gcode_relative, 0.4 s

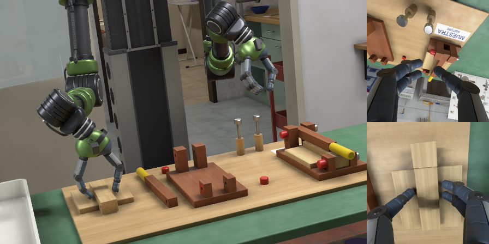R 542 -298 49, 18 1 -98, 2 -100 -1, 51, tips 0 -34 146, 12 34 147, -12 34 147. L 434 215 207, 48 0 -88, -14 99 -8, 21, tips 0 20 145, 12 -18 146, -12 -18 146. Base. Camera 2006 -485 586, -93 27 -26, 30 95 -12

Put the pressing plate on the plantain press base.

T1 G91 G1 X-0.4 Y-0.4 Z0.3 A-0.6 B0.0 C-0.5 S45.3
T1 M100 (thumb) 0.0 4.3 0.0
T1 M100 (index) 0.0 -3.7 -0.4
T1 M100 (middle) 0.0 -3.9 -0.6
T2 G91 G1 X0.0 Y0.0 Z0.0 A0.0 B0.0 C0.0 S20.5
